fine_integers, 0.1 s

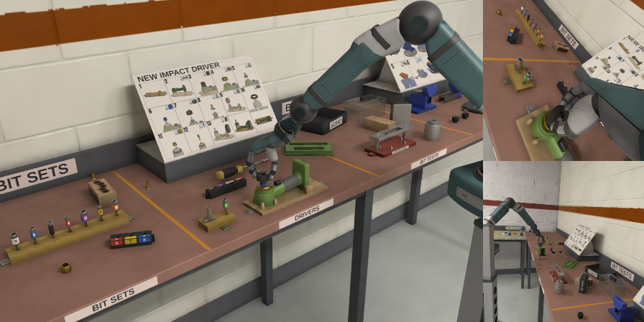R 486 -452 107, 5 3 -100, 61 -80 1, 33, tips 14 22 124, 21 70 125, 4 70 125. Base. Camera 1047 657 690, -37 -84 -40, -90 42 -4
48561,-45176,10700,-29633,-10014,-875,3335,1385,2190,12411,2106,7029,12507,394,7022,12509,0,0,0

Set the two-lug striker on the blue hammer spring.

48514,-45248,10705,-29909,-8246,-2232,1868,1485,3190,12211,2106,6429,12407,443,6594,12398,-3,0,3
